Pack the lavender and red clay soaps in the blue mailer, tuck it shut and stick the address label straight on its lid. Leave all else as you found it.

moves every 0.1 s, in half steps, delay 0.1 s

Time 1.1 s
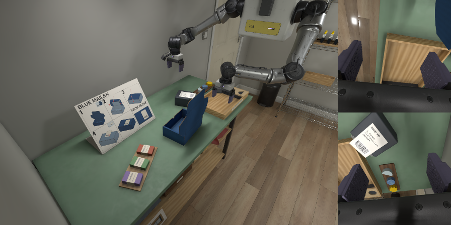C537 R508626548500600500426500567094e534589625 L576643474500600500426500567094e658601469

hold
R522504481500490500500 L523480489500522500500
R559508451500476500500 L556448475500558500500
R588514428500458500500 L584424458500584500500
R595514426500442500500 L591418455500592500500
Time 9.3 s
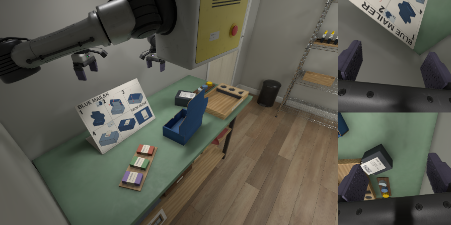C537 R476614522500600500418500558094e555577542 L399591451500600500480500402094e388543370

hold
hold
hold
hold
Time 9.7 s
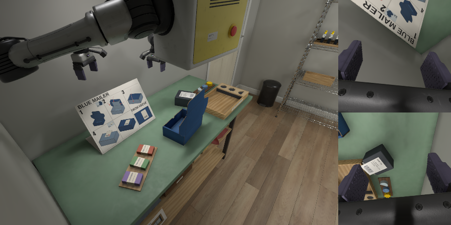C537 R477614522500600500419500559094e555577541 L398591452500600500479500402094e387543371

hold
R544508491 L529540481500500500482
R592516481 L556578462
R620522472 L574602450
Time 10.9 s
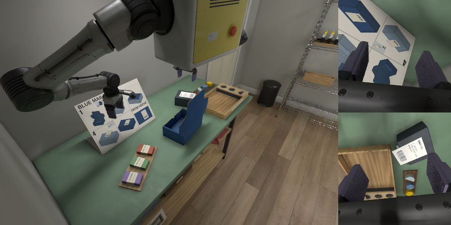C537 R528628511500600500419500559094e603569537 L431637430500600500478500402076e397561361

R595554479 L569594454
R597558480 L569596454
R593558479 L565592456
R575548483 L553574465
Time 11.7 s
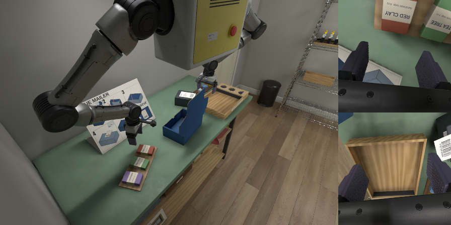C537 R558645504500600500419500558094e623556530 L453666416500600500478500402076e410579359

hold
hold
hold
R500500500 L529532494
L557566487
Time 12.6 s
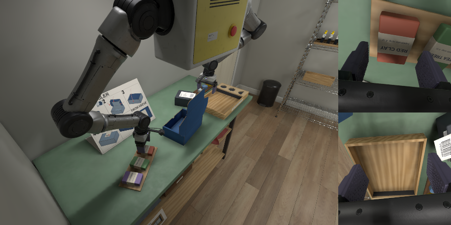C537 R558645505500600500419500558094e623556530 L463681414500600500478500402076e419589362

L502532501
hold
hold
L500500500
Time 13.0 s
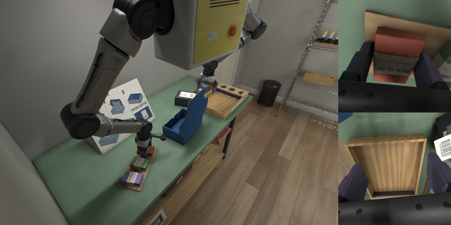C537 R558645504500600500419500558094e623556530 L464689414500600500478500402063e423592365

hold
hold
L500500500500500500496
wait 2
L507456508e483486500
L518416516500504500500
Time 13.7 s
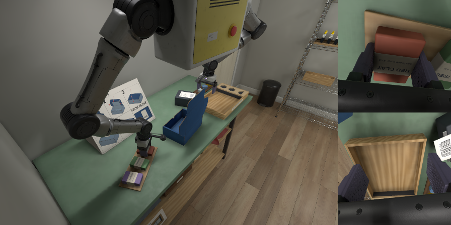C537 R558645504500600500419500558094e623556530 L464688414500600500478500402056e423592365

L535406533500508500500
L556424549500510500500
L574442568500514500500
L581456575500516500500
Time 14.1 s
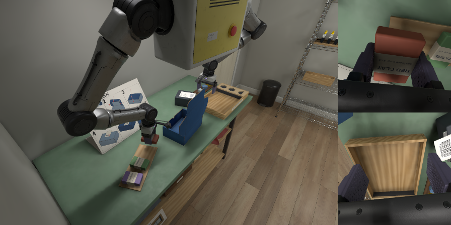C537 R558645504500600500419500558094e623556530 L473671422500600500473500404056e420591367

L586470582500518500500
L589482581500518500500
L591492582500516500500
L592498584500516500500
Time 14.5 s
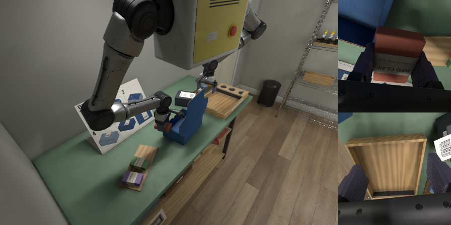C537 R558645504500600500419500558094e623556530 L491665439500600500461500408056e429600383

L592502584500518500500
L592502584500518500500
L590502584500518500500
L589502581501516498500
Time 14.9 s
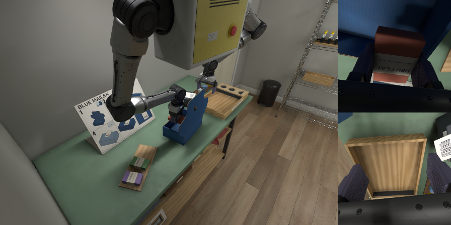C537 R558645504500600500419500558094e623556530 L510666457499600500449499414056e445606404

L571500565501514498500
L549500544500510500500
L523500522500504500500
hold
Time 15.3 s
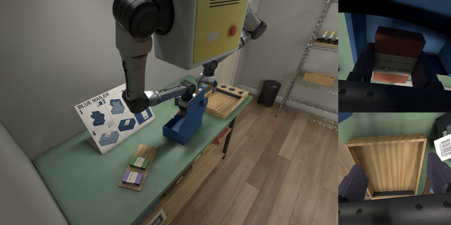C537 R558645505500600500419500558094e623556530 L523666469499600500442499419056e460606418

hold
hold
L498540499
L500582497
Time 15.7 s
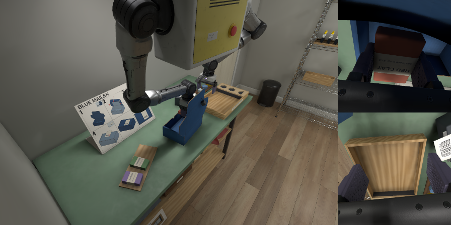C537 R558645504500600500419500558094e623556530 L524666469500600500442500419056e461606419

L501598496
L501586498
L500566500
L498544499500500500516
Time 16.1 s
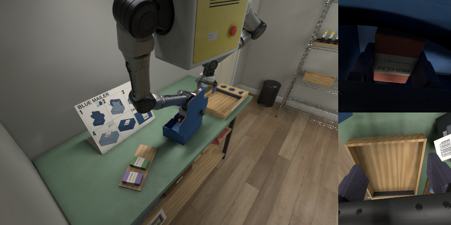C537 R558645505500600500419500558094e623556530 L524686469500600500442500419056e467607419

L500522500
L499508502
hold
L500500500
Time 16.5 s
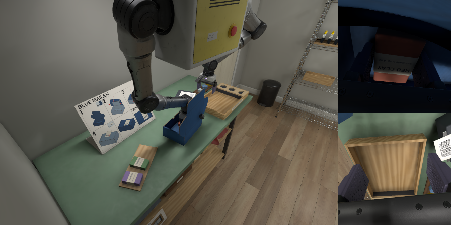C537 R558645504500600500419500558094e623556530 L524690469500600500442500419066e470607420

hold
hold
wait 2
L500450500500500500504
L498400499
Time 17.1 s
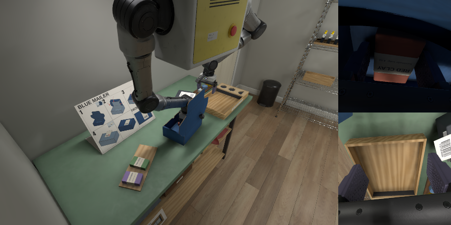C537 R558645504500600500419500558094e623556530 L524690469500600500442500419072e470607420

L490382493
L484398481
L464434451
L441470421500498500500
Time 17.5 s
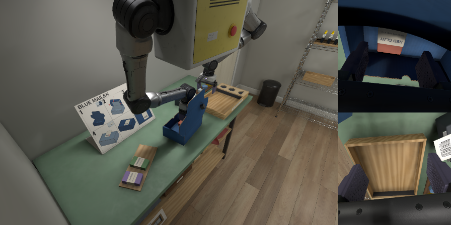C537 R558645505500600500419500558094e623556530 L522669467500600500442500419076e460607417

L424494401500494500500
L419500400500490500500
L417502404499488502500
L417504404499486502500
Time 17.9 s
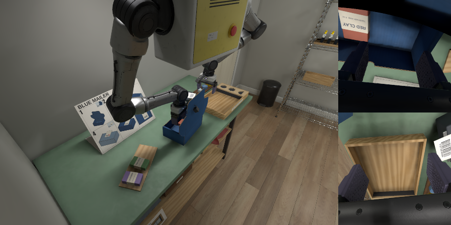C537 R558645504500600500419500558094e623556530 L509665449500600500445501416076e444606401

L417504404500486500500
L417504404500486500500
L416502405500486500500
L418502406498486499500
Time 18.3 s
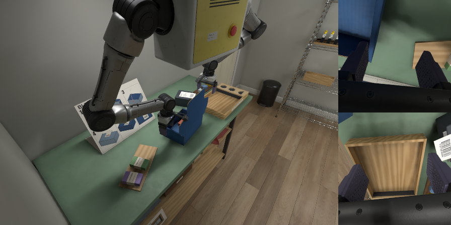C537 R558645504500600500419500558094e623556530 L491666429500600500454500411076e429599380

L418504406500486500500
L418504406499486502500
L419502405500486500500
L418502406500486500500
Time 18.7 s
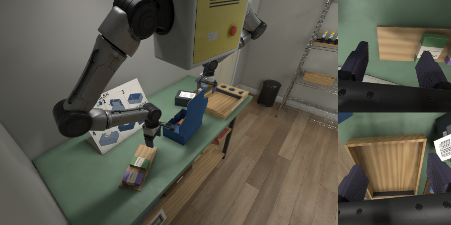C537 R558645504500600500419500558094e623556530 L474666409500600500463500407076e417586361

L417502404500486500500
L418502406500486500500
L419502405500486500500
L421502409499488502500
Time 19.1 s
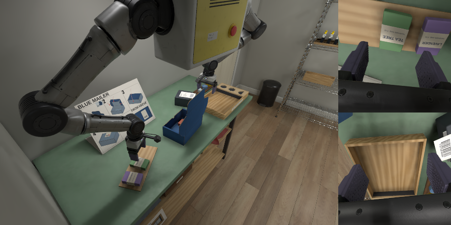C537 R558645504500600500419500558094e623556530 L457667389500600500473500404076e410569345

L436502428500490500500
L455502449500492500500
L476502475
L492500491
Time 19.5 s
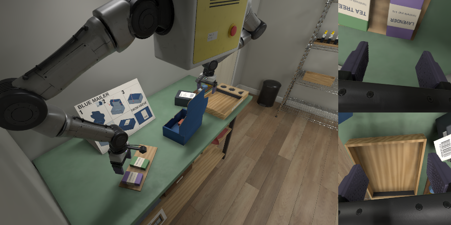C537 R558645504500600500419500558094e623556530 L444667373500600500481500402076e408557338

hold
hold
L529532494
L556566489
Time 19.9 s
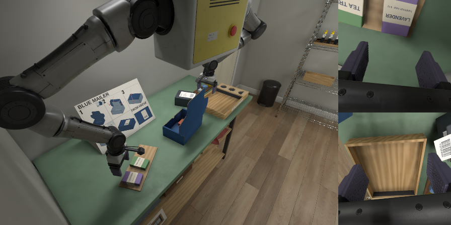C537 R558645504500600500419500558094e623556530 L443667372500600500481500402076e407556337

L558582489
L535576493e529566524
L515564496
L506552499500502500477
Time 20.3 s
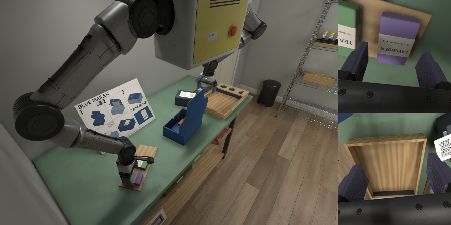C537 R558645504500600500419500558094e623556530 L452682370500600500481500402076e414570341

L501530498
L498512499
hold
L500500500
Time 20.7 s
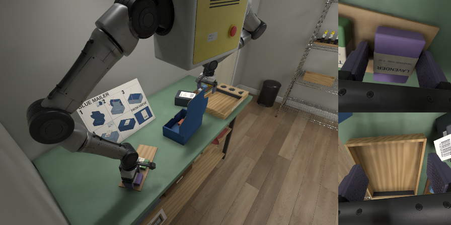C537 R558645505500600500419500558094e623556530 L453689370500600500480500402076e416575343

hold
hold
hold
hold
L506460509500500500496
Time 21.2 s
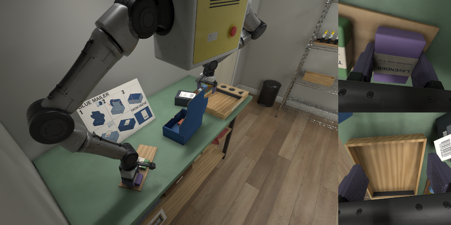C537 R558645504500600500419500558094e623556530 L453689370500600500480500402056e416575343

L513424520500502500500
L524422535500506500500
L539442554500508500500
L556460576500510500500
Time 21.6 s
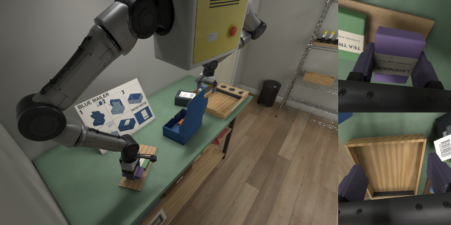C537 R558645504500600500419500558094e623556530 L455678374500600500479500402056e413570341

L563472586500512500500
L566480592500514500500
L568482593500514500500
L568482593500514500500
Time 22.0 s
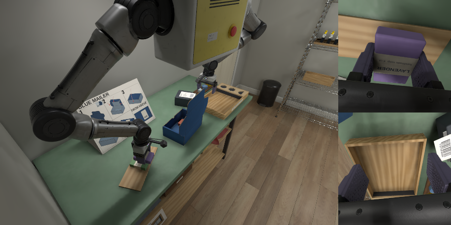C537 R558645504500600500419500558094e623556530 L468671391500600500470500405056e416578349

L566482592500514500500
L566482592500514500500e533558579
L568482593500512500500e537554585
L568486593500512500500
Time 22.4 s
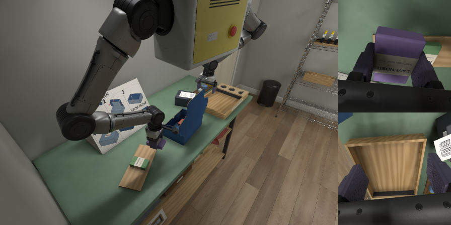C537 R558645504500600500419500558094e623556530 L482667410500600500461500408056e422591363

L568490593501514498500
L568496593501514498500
L566498592500514500500
L568502593500514500500
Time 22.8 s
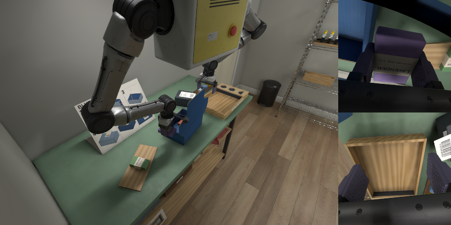C537 R558645504500600500419500558094e623556530 L496665430500600500452500412056e432601382

L565504590500514500500
L552502574500512500500
L535500551500508500500
L518500523
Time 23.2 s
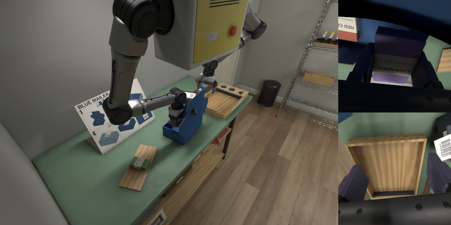C537 R558645505500600500419500558094e623556530 L509666448500600500443500418056e444606400

hold
hold
hold
R495484469480500513460 L500542500
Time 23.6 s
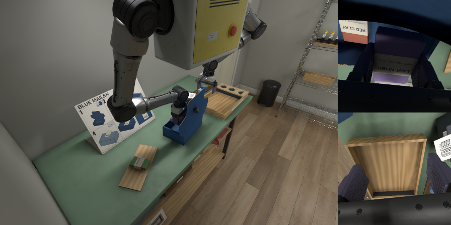C537 R558645504500600500419500558094e623556530 L511666451500600500442500418056e447607403

R492466440461500526460 L500582500
R493456425453500533460 L501596498
R490454426452500534460 L500584497
R489452424452500534460 L498566499
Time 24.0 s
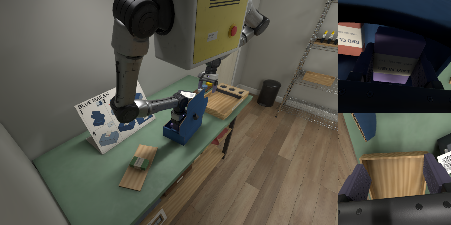C537 R557640495485597479418500558080e626549530 L511679451500600499442499418056e450608404

R488454426455500534463 L500546500500500500516
R476462425460500530500 L500524500
R464472424465500527500
R451480419469500522500 L498500499
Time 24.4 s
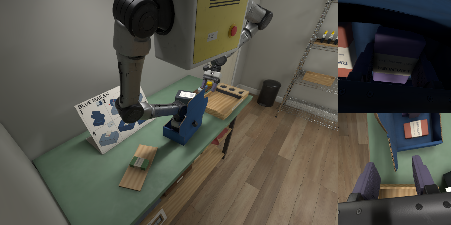C537 R554631479465580451418500558048e628544531 L511690451500600499442499418060e454609404

R447488421474500518500
R455492437479500515500
R469494455486500509466
R483496475
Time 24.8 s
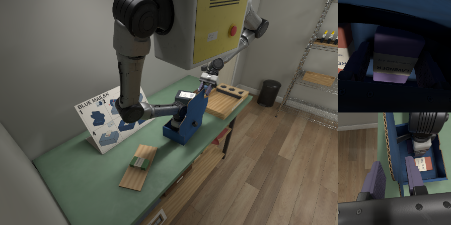C537 R544628463455563437418500558034e624555528 L511690451500600499442499418072e454609404

R491500488
R498500496499500502500
hold
hold
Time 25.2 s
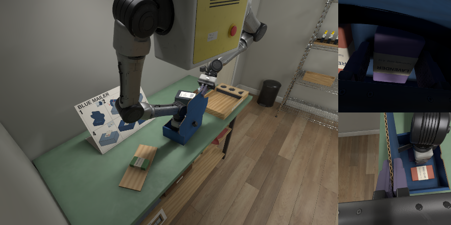C537 R542628460454560435418500558003e623559527 L511690451500600499442499418072e454609404

hold
L499450502500500500472
L499400502
L493380500501496498500
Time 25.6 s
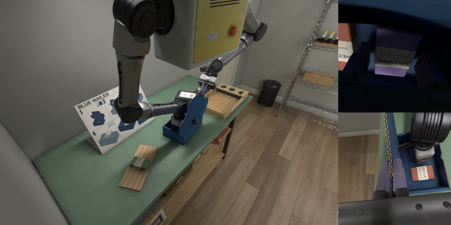C537 R542628460454560435418500558002e623559527 L511683451500600500442500418072e453609404

L490392493501490496500
L481418478501474488500
L472444464503458482500
R498500499 L467462451504448478500
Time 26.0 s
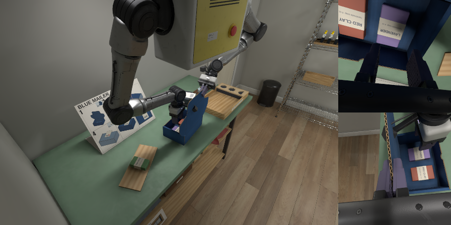C537 R542628460454560435418500558002e623559527 L508663449506600501453504412044e444606399

L467468451502444477500
L467468451503442475500
L466468452505442476500
L464468451505444476500
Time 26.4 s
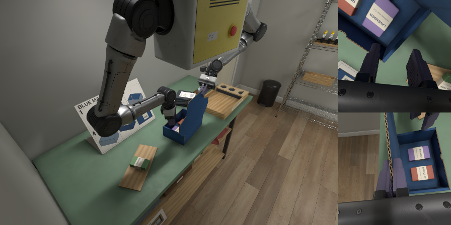C537 R542628460454560435418500558002e623559527 L501656439521597510493511401044e437603378

L467468453503444475500
L477468453502444477500
L489468454504444478500
L506470455505446476500
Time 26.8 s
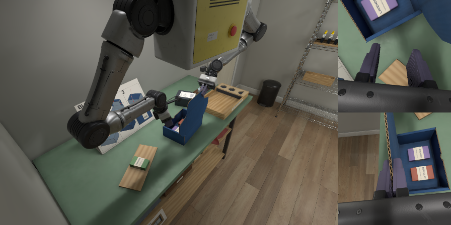C537 R542628460454560435418500558002e623559527 L496649429530593523535511407044e432595356

L518472456505446476500
L528472459503444475500
L534472461504446478500
L540480460503458482500
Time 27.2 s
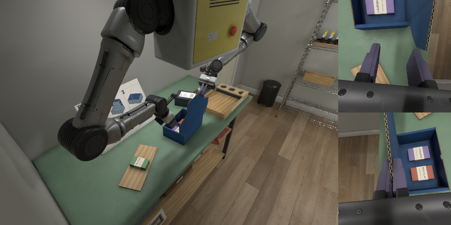C537 R542628460454560435418500558002e623559527 L500643420534586539570504429044e437587338

L545492463503472490490
L544518485501486496500
L538540509
L529552524
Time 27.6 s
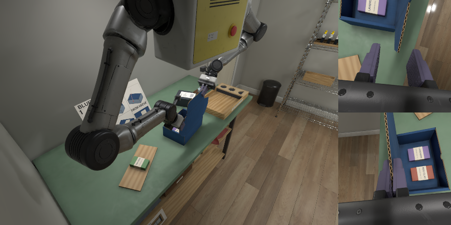C537 R542628460454560435418500558002e623559527 L509644414532583546582500443044e449583327

L522548524500502500460
L514532515500502500466
L506514509
hold
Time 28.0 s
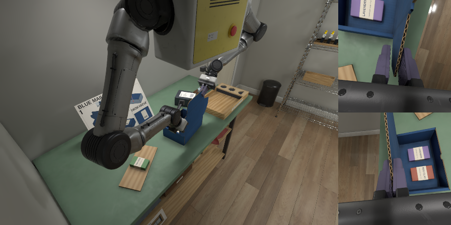C537 R542628460454560435418500558002e623559527 L513652419532583546581500442012e455589332

L500500500
hold
hold
R497500500494500491500
R495500504487500480500 L498500499502500501500
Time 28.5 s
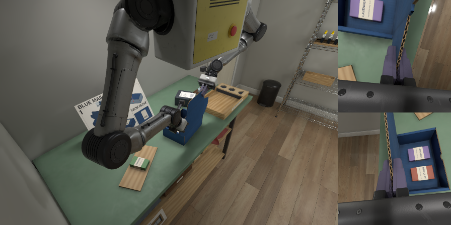C537 R542628460454560435418500558002e623559527 L513652419532583545581500442002e455590333

R490502507475500467500
R487504510466500452500 L499500502502500504500
R483506512460500443500
R484510511459500442500 L497500500502500504500
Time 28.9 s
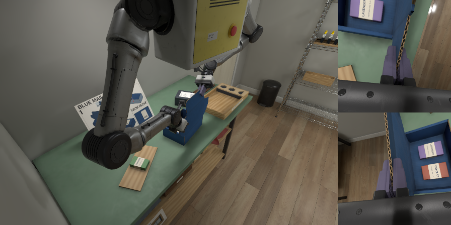C537 R540628461467558425422528556002e618562530 L513652419532583546582500442002e455590332

R484512511457500441500
R486514509457498441500 L498500499
R487516508457498441500
R490518507459498442500
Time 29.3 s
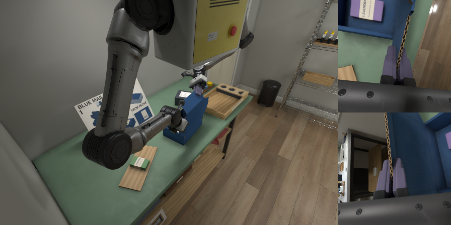C537 R537630464489542410443572540002e608571532 L513652419532583546582501442002e455590332

R492518504459500442500e448540496
R495518504462498444500
R496514502471498459500
R500508500483498475540
